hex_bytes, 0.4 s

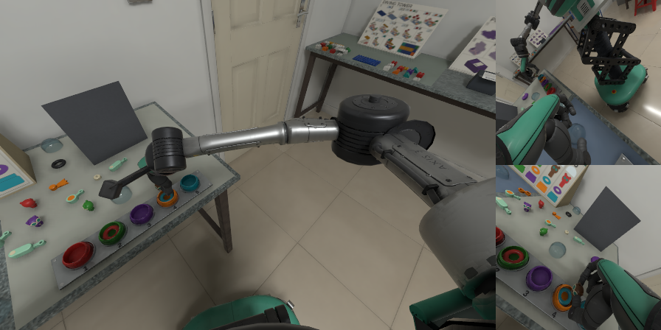R -214 424 284, 0 100 0, -75 0 66, 9, tips 17 29 106, 18 63 108, 6 44 66, -10 41 58, -21 41 53. L -574 410 -105, -1 100 1, -91 0 -40, 29, tips 16 -17 107, 16 -77 107, 6 -44 74, -10 -40 66, -21 -39 59. Base. Head -14 42. Camera 489, 2 76 65, 100 -3 0

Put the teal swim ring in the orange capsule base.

7F47EC9B1800800800F0D800800800800800800800800800800800800800800800800800800800800800B20800800800800800800800800800800800800800800800800800800800800
